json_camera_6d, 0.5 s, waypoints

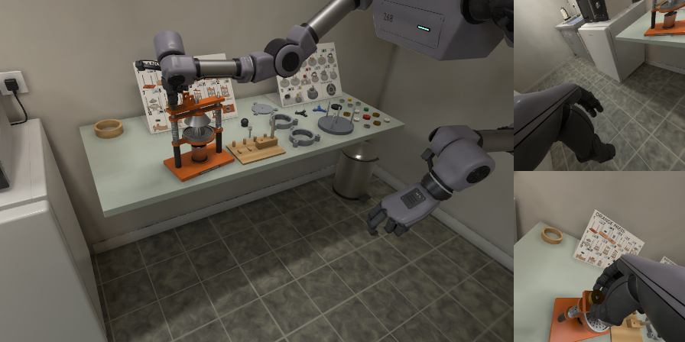R -269 -216 1015, -6 82 58, -17 -58 80, 19, tips 12 28 124, 22 64 125, 5 62 124, -12 43 56, -28 40 51. L 314 128 766, 2 69 73, 97 -20 16, 59, tips 15 -9 124, 24 -84 125, 5 -84 126, -11 -40 66, -27 -37 60. Base. Camera 1479, 6 -81 -58
{"right": {"position": [-0.269, -0.216, 1.015], "rotation": [-0.984, 0.046, -0.170, -0.165, -0.577, 0.799], "gripper": 0.019, "thumb": [0.012, 0.028, 0.124], "index": [0.022, 0.064, 0.125], "middle": [0.005, 0.062, 0.124], "ring": [-0.012, 0.043, 0.056], "little": [-0.028, 0.040, 0.051]}, "left": {"position": [0.314, 0.128, 0.766], "rotation": [-0.256, -0.701, 0.666, 0.966, -0.199, 0.163], "gripper": 0.059, "thumb": [0.015, -0.009, 0.124], "index": [0.024, -0.084, 0.125], "middle": [0.005, -0.084, 0.126], "ring": [-0.011, -0.040, 0.066], "little": [-0.027, -0.037, 0.060]}, "base": [0.000, 0.000, 0.000]}

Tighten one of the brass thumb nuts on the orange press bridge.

{"right": {"position": [-0.272, -0.217, 1.015], "rotation": [-0.997, -0.073, -0.009, 0.035, -0.582, 0.812], "gripper": 0.004, "thumb": [0.019, 0.047, 0.119], "index": [0.021, 0.057, 0.123], "middle": [0.005, 0.057, 0.123], "ring": [-0.012, 0.043, 0.055], "little": [-0.027, 0.040, 0.051]}, "left": {"position": [0.312, 0.128, 0.766], "rotation": [-0.256, -0.701, 0.665, 0.966, -0.198, 0.163], "gripper": 0.059, "thumb": [0.015, -0.010, 0.124], "index": [0.024, -0.084, 0.125], "middle": [0.005, -0.084, 0.126], "ring": [-0.012, -0.041, 0.065], "little": [-0.027, -0.037, 0.059]}, "base": [0.000, 0.000, 0.000]}
